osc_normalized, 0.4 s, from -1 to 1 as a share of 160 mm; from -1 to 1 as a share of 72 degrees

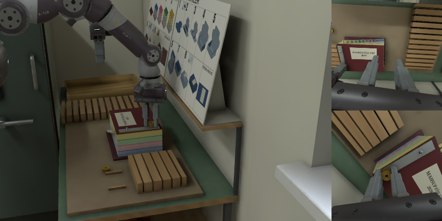R 588 -135 886, -1 -2 -100, -92 38 0, 21. L 455 74 1055, 0 0 -100, 13 99 0, 36. Base. Camera 374 -1288 1391, 21 91 -37, 97 -23 -2

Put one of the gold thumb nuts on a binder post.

[0.000, 0.000, 0.000, -0.004, -0.012, -0.648, 0.67, 0.000, -0.002, 0.000, 0.000, 0.000, 0.000, 0.23, 0.000, 0.000, 0.000]
